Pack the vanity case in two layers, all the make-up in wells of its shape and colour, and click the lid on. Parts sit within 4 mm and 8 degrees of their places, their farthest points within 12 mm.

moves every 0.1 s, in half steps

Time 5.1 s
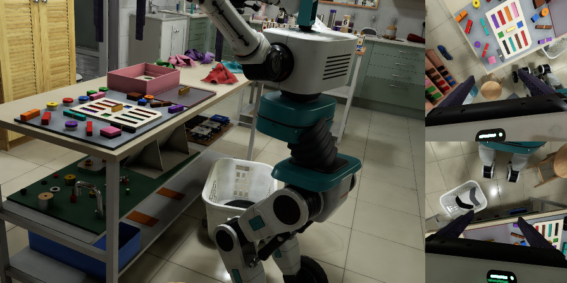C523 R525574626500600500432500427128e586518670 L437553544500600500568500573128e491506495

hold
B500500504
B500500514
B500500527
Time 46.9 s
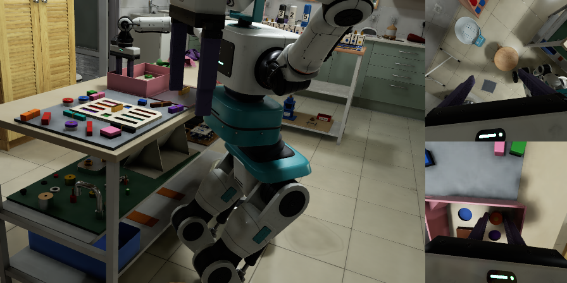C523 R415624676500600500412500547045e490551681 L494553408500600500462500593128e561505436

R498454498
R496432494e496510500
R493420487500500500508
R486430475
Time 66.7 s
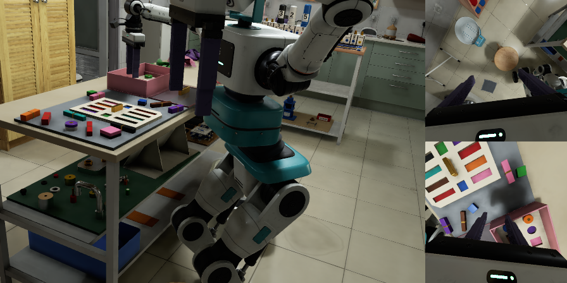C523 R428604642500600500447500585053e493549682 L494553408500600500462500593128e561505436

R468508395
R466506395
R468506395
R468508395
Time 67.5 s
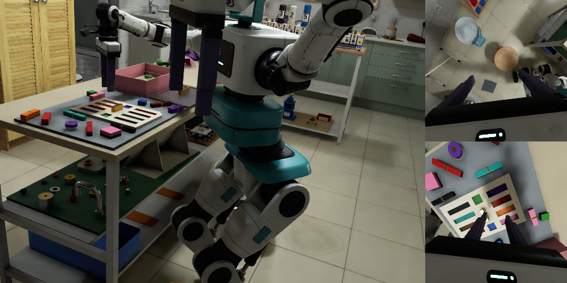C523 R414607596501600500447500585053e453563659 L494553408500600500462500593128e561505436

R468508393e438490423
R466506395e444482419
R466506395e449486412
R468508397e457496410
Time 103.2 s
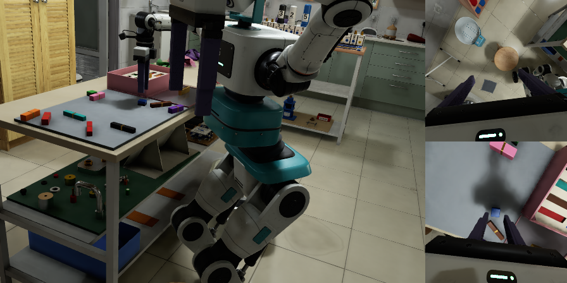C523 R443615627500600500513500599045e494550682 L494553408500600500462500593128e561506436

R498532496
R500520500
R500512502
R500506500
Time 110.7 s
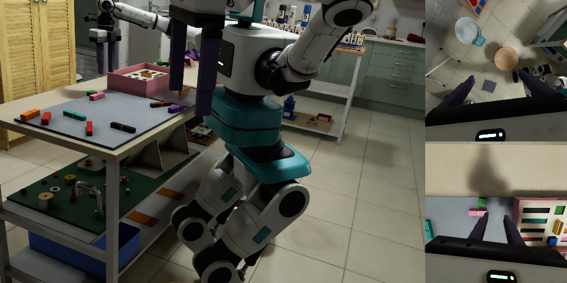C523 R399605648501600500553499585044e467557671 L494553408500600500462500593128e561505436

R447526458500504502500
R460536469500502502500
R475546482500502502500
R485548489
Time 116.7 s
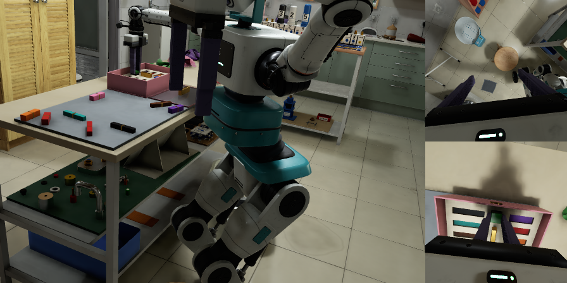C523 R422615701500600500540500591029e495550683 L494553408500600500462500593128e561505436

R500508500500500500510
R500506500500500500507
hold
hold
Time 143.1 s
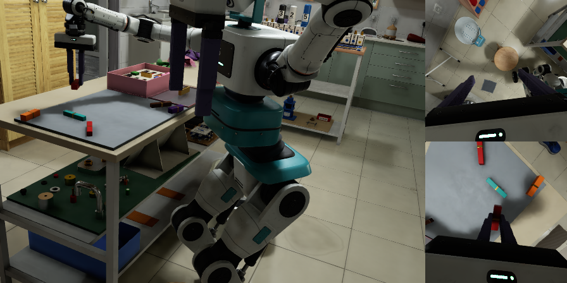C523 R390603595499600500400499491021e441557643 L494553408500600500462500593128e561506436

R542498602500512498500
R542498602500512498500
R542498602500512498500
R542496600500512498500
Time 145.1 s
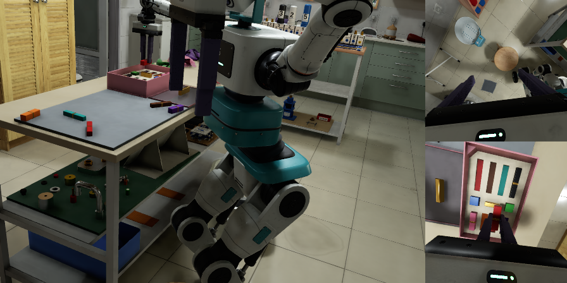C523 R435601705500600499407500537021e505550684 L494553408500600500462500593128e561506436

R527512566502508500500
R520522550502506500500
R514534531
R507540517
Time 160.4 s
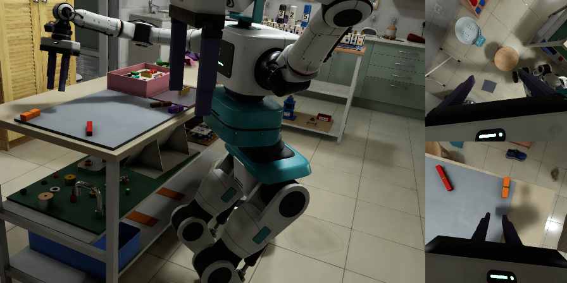C523 R371609583494597476404501529035e438561637 L494553408500600500462500593128e561505436

R449508408494496504500
R454512420494498504500
R463518435494498504500
R473526458
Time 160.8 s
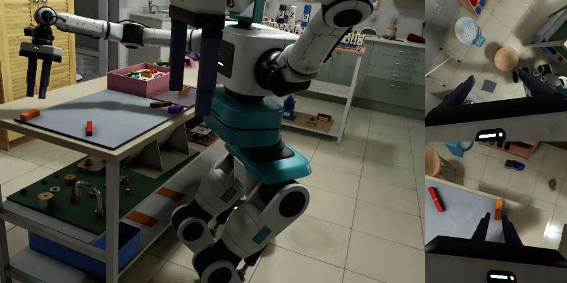C523 R361612565493596471404501526035e433559617 L494553408500600500462500593128e561505436

R482530474498500504500
R491528487
R498522496
R500512500
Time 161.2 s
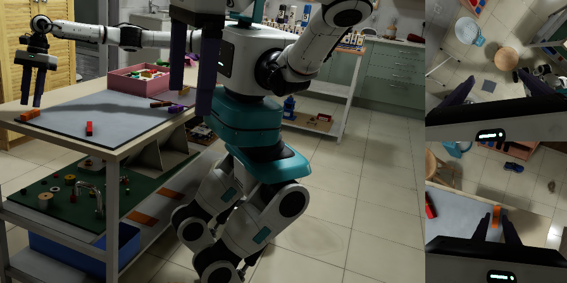C523 R359618562492595470403500526035e432562613 L494553408500600500462500593128e561505436

R500506502
R500502500
hold
hold
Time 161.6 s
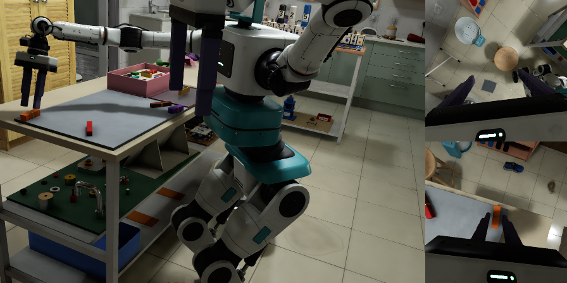C523 R359618562492595470404500526035e432562613 L494553408500600500462500593128e561505436

R500514500
R498530500
R498532502
R500522500
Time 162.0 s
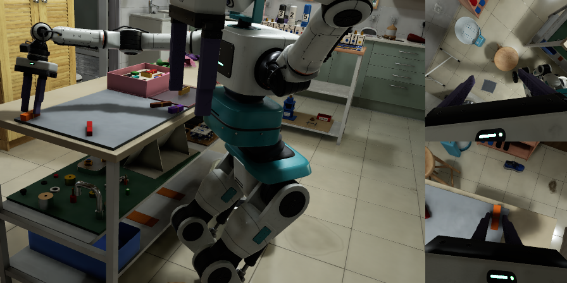C523 R359624562492595470403500526035e433564613 L494553408500600500462500593128e561505436

hold
hold
hold
R500500500500500500482
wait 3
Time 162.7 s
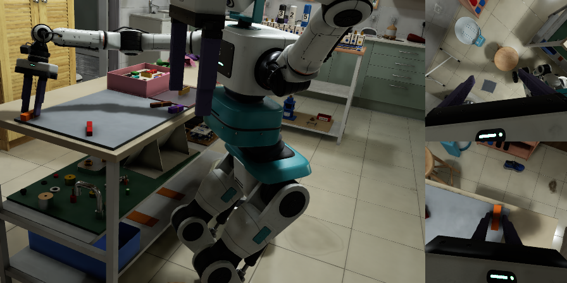C523 R359624562492595470404500526027e433565613 L494553408500600500462500593128e561505436

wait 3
R500500500500500500496
hold
hold
R500478500
R500452502
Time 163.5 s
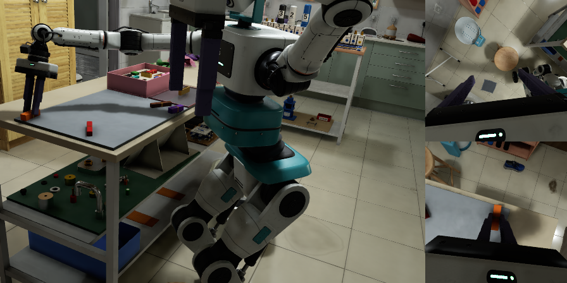C523 R359623562492595470404500526021e433564613 L494553408500600500462500593128e561505436

R505428510
R512418521
R523428538
R534446555500502498500
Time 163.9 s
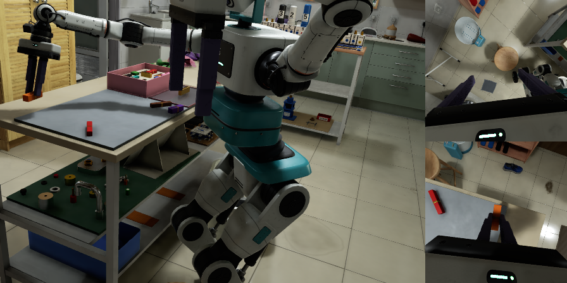C523 R362607566491595470404499526021e433558620 L494553408500600500462500593128e561505436

R544470574
R553488587498502498500
R557496595498502498500
R559496595500502498500
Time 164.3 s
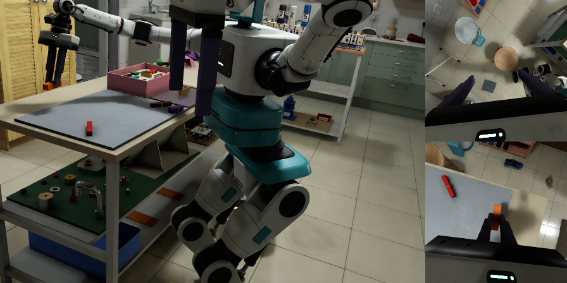C523 R372602585491595470404499529021e441560642 L494553408500600500462500593128e561506436

R559498595500502498500
R559500595500502498500
R557500597500502498500
R557498595500502498500
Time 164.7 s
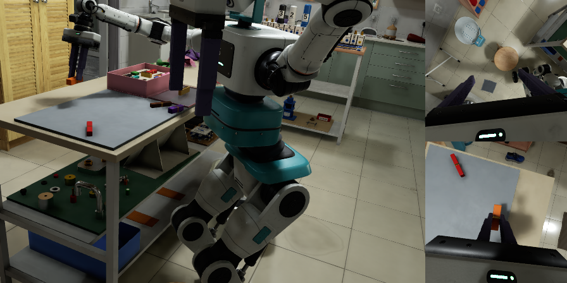C523 R385602606490595471405499530021e454560661 L494553408500600500462500593128e561506436

R557498595500502498500
R557496595500502500500
R557496595500504500500
R559498595
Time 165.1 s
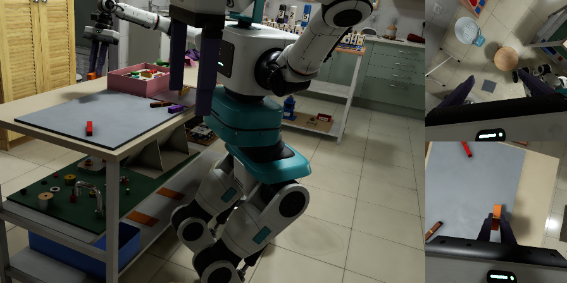C523 R398601627489595471405499533021e472556675 L494553408500600500462500593128e561506436

R559498595500502498500
R557498595500502498500e576480530
R557496597500502498500e576488524
R557496597500502498500
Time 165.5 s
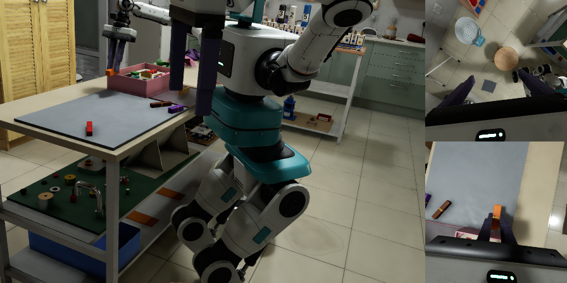C523 R410601648489595471406500534021e490552682 L494553408500600500462500593128e561505436

R557498595500504500500
R557498595
R559498595500502498500
R559498595500502498500
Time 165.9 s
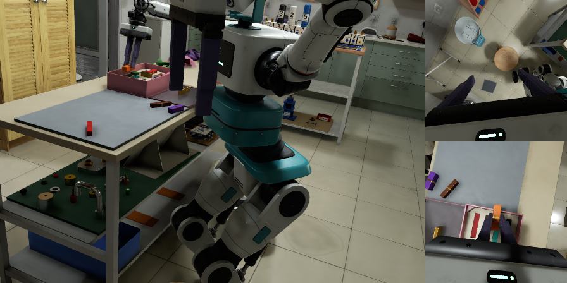C523 R423600669489595471407500536021e505549684 L494553408500600500462500593128e561505436

R557498595502504500500
R557496597e540498499
R557498595502502498500e524502500
R555498595500502498500e520500498
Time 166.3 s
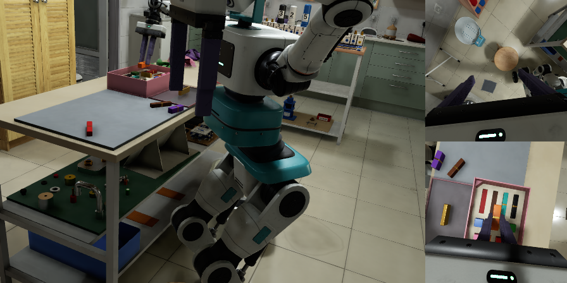C523 R436599690488595471408500538021e513548684 L494553408500600500462500593128e561506436

R553498588500504500500e514498499
R548502578
R537514561502502498500
R526524546
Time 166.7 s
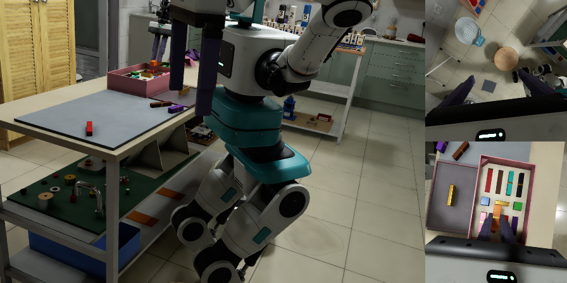C523 R446600707487595471408500540021e515548684 L494553408500600500462500593128e561506436

R518536529
R511542517
R503534508
R500524502
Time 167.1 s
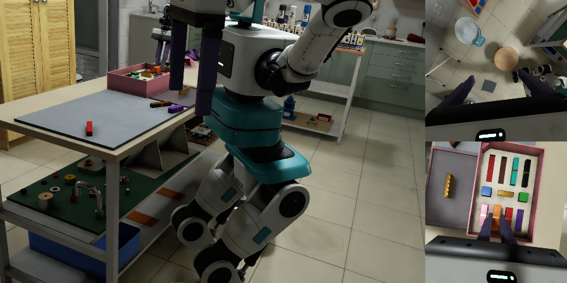C523 R449608711488595472408500540021e516549684 L494553408500600500462500593128e561506436

R500514500
R500506500
hold
hold
hold
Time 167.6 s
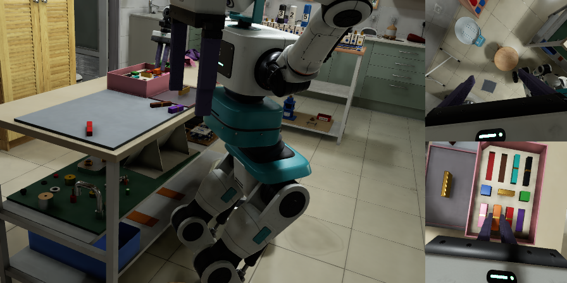C523 R449610711488595472408500540021e516550684 L494553408500600500462500593128e561506436

R500506500
R500514500500502500500
R500516498
R500514500
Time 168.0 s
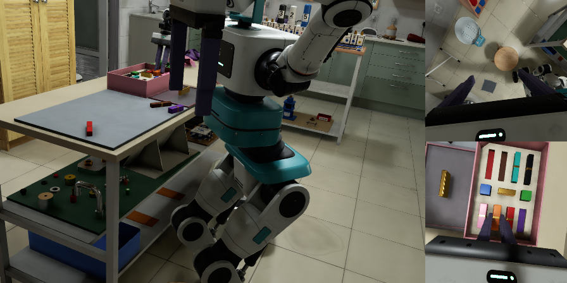C523 R449613711488595472409500541021e516550684 L494553408500600500462500593128e561506436

R500512500
R500510500500500500510
R500506500500500500507
hold
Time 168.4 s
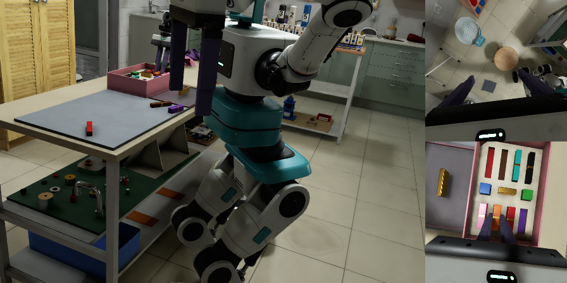C523 R449615711487595472409500541021e516551684 L494553408500600500462500593128e561506436

hold
hold
hold
hold
hold
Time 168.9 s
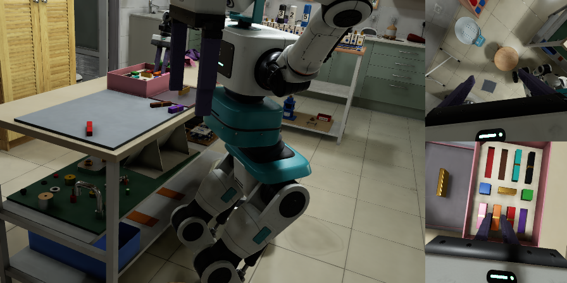C523 R449615711487595472409500541028e516551684 L494553408500600500462500593128e561506436

R500476500
R500454496e500492500
R499448484502498500500e508490499
R493452467502496500504e510490499
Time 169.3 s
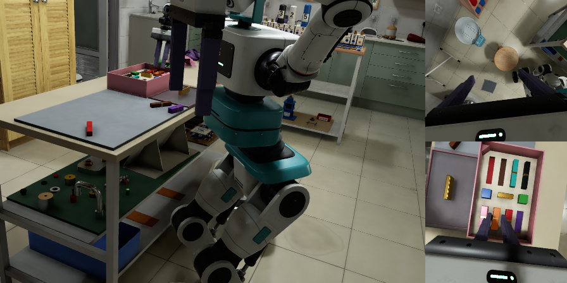C523 R448606709488595473408500540028e517549684 L494553408500600500462500593128e561506436

R488468445502492498500
R484486422502490498500
R481496406504490498500
R480500400504488498500
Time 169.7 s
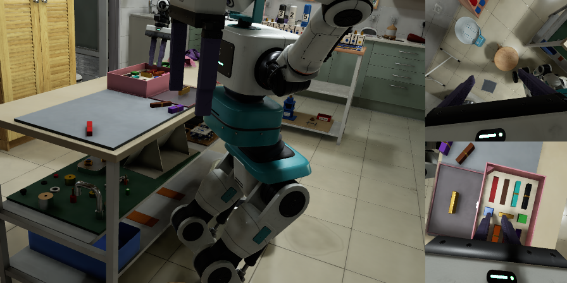C523 R445603691491596475406500533032e521547683 L494553408500600500462500593128e561505436

R478504396504486498500
R478504396504488498500e492502501
R478502396502488498500e482504503
R476502396502488498500e470502504
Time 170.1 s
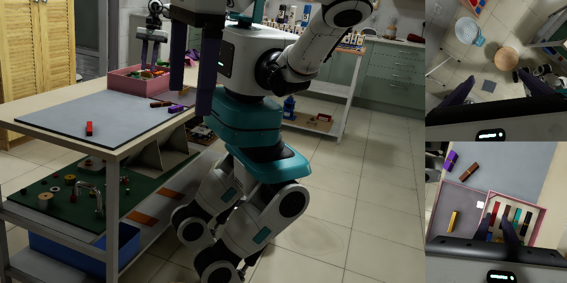C523 R440603668495597478403500524032e519547683 L494553408500600500462500593128e561506436

R476504396504488498500e459506505
R476504396504486500500
R478502396504486500500
R480504396504488498500
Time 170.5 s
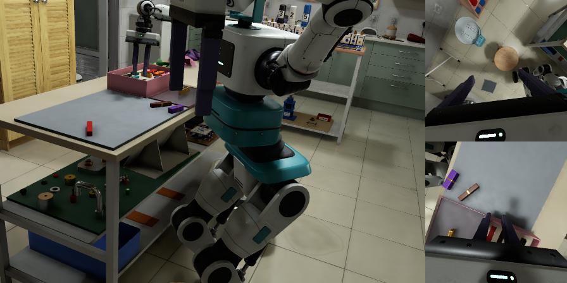C523 R435604645497598482401500514032e508548684 L494553408500600500462500593128e561505436

R478504396504488498500
R476502396504488500500
R478502396504488500500
R478504396504486500500
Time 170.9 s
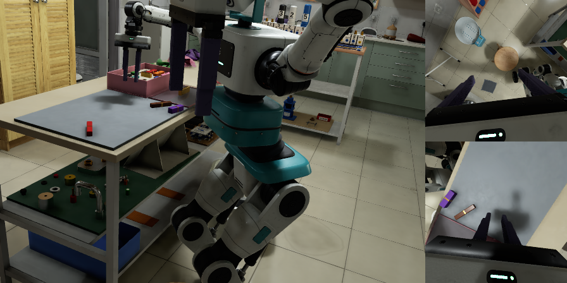C523 R430605622499599486400500505032e489551681 L494553408500600500462500593128e561505436

R478504398504486500500
R476502398504488500500
R476502396504488500500
R478504396504488500500
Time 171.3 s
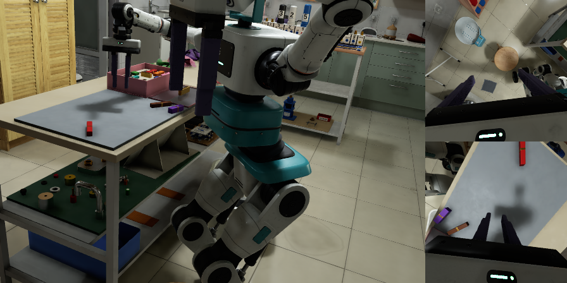C523 R425605600501599490400500495032e465558670 L494553408500600500462500593128e561505436

R478504396506488500500e406518420
R476502396506488500500e415514413
R476502396504486502500e423512404
R478504396504486502500e435504405
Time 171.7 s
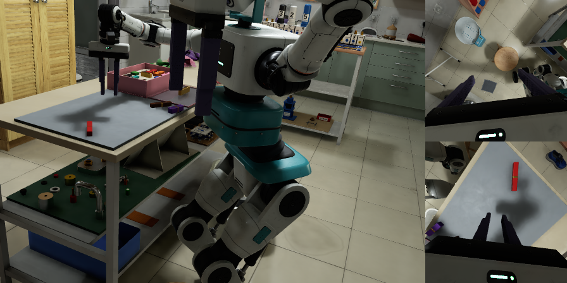C523 R420606577501600494401500486032e446562651 L494553408500600500462500593128e561505436

R478504398504488502500e445486405
R478502398504488502500e454478402
R480506404504488502500e463472407
R481514414504490502500e474480418
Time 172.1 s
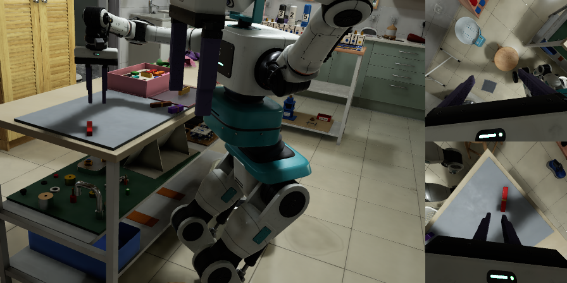C523 R416607555501600499403500477032e435557629 L494553408500600500462500593128e561505436

R483522432502492502500
R488532451500494502500
R492542469500496502500
R495544484
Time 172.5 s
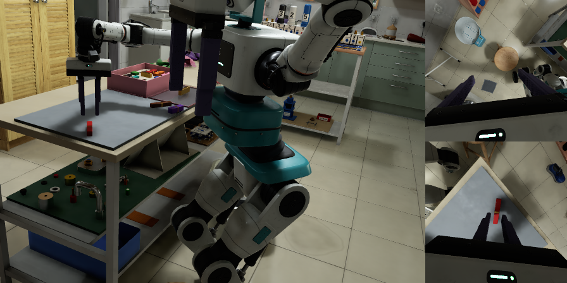C523 R413615546500600500404500473032e433558617 L494553408500600500462500593128e561505436

R497534492
R500522498
R500512500
R500506502
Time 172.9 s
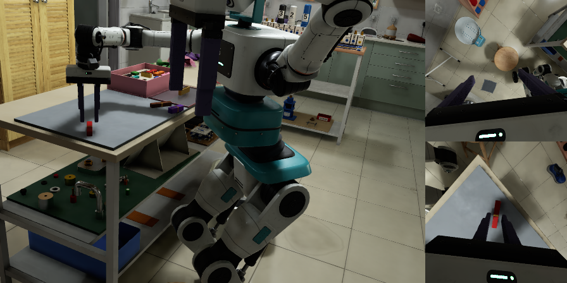C523 R413619545500600500404500473032e433561617 L494553408500600500462500593128e561505436

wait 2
R500500500
hold
R500504500
R500516500500498500500
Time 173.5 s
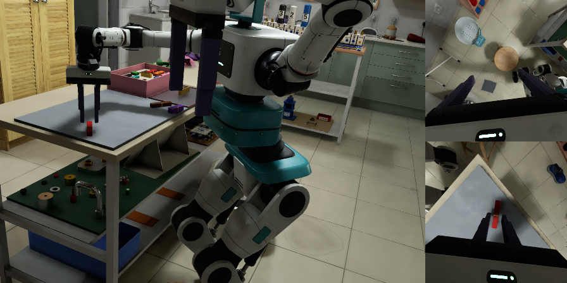C523 R413620545500600500404499473032e433561617 L494553408500600500462500593128e561505436

R498528500
R498528500500498500500
R500520500
R502512500
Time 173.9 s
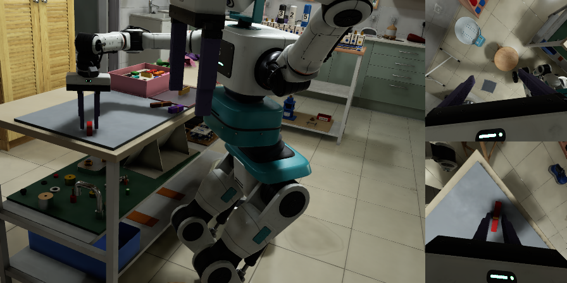C523 R413625545500600500404500472032e433564617 L494553408500600500462500593128e561505436

R500504500
hold
R500500500500500500482
R500500500
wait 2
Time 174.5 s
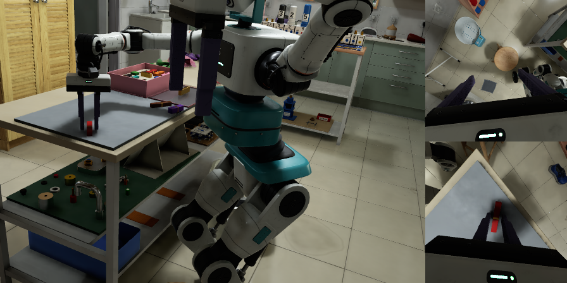C523 R413626545500600500404500472028e433564617 L494553408500600500462500593128e561505436

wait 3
R500500500500500500496
hold
hold
R500480500
R500458500
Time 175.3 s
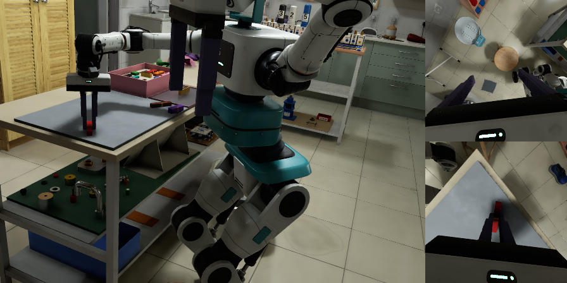C523 R413624545500600500404500472016e433563617 L494553408500600500462500593128e561505436

R500436500
R500426498
R500428500
R500436500
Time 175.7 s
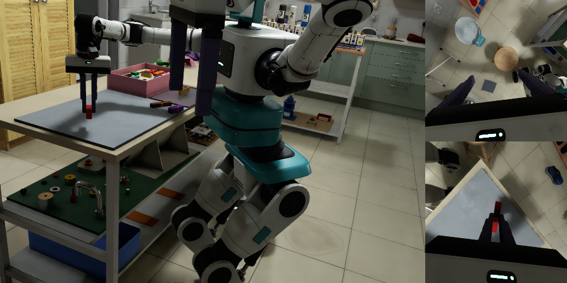C523 R413609545499600500404499472016e433557616 L494553408500600500462500593128e561505436

R500452500e500464496
R500468500e502460500
R500484500
R500494500
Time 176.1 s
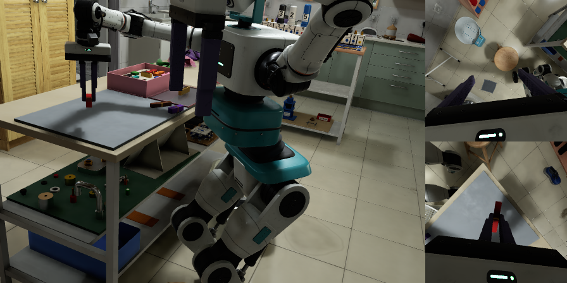C523 R413602545500600500404500472016e433550616 L494553408500600500462500593128e561506436

hold
hold
B500500499
B500500492
B500500478
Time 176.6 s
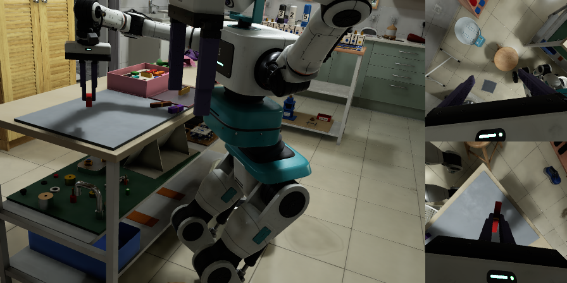C523 R413601546500600500404500472016e433550617 L493553408500600500463500593128e560506436

R500500502 L498500502 B500500463
B500500450
R500500502 L498500502 B500500439
R500500502 B500500432
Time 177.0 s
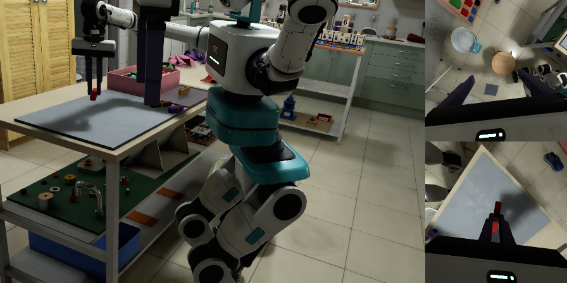C523 R413601565500600500401500487016e443550632 L472553418500600500477500597128e542506435

L498498502 B500500430
B500500431
L500500500 B500500435
B500500443
